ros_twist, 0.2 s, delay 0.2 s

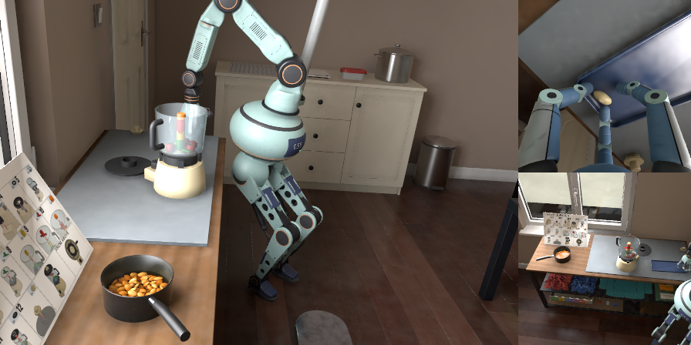R -355 -241 31, -1 0 -100, -36 -93 0, 40, tips 0 -28 147, 24 14 146, -24 14 147. Base. Camera 931 -1665 694, -50 77 -39, 82 57 9

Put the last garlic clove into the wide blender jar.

twist: {linear: {x: 0.000, y: 0.000, z: 0.000}, angular: {x: 0.00, y: 0.00, z: 0.00}}
gripper: {position: 0.016}
thumb: {thumb_x: 0.000, thumb_y: -0.005, thumb_z: -0.004}
index: {index_x: 0.006, index_y: 0.003, index_z: -0.003}
middle: {middle_x: -0.006, middle_y: 0.003, middle_z: -0.003}
cmd_vel: {linear: {x: 0.000, y: 0.000}, angular: {z: 0.00}}
